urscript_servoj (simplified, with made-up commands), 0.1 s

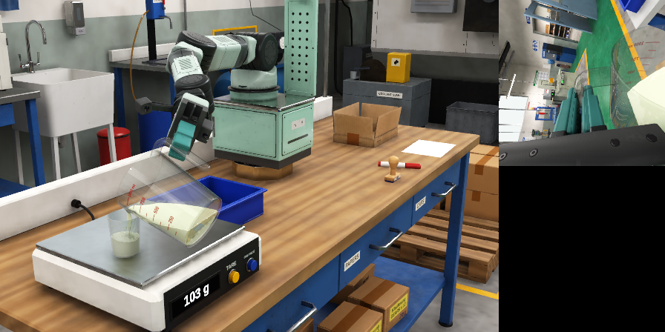R joints -5 83 68 45 30 -14 149, 787 366 313, 82 54 -22, 6 -45 -89, 9. Camera 1499 1015 574, -78 -55 -29, -58 82 -1
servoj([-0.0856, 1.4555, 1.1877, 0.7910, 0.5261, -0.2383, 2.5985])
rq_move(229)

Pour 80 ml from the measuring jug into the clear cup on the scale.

servoj([-0.0847, 1.4557, 1.1910, 0.7920, 0.5216, -0.2395, 2.5987])
rq_move(254)
